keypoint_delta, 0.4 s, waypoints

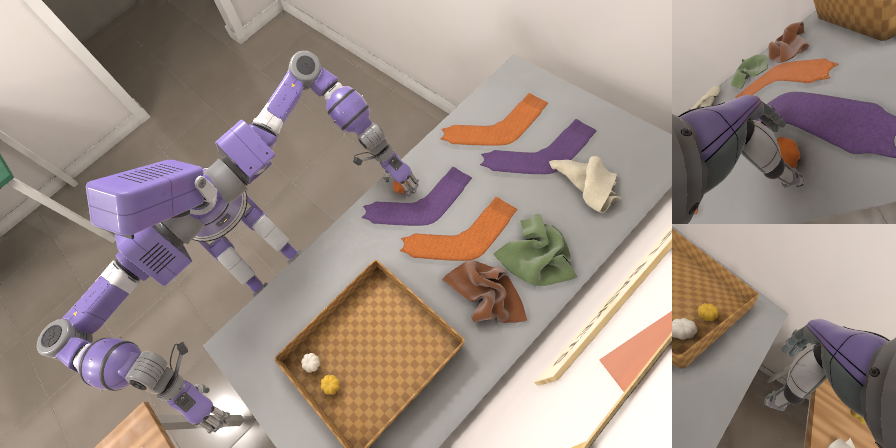R -540 1099 30, 0 100 0, 69 0 -72, 75, tips 16 2 124, 22 91 125, 4 92 125, -12 92 122. L -27 1270 728, 0 100 0, -77 0 64, 80, tips 15 1 125, 21 -94 125, 4 -94 125, -13 -95 122. Base. Camera 1311, -17 89 42, 98 19 0

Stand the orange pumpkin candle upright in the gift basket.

R500500500497500503503500497t500500500i500500500m500500500r500500500 L500519500497499503504499497t500500500i500500500m500500500r500500500 B500500500
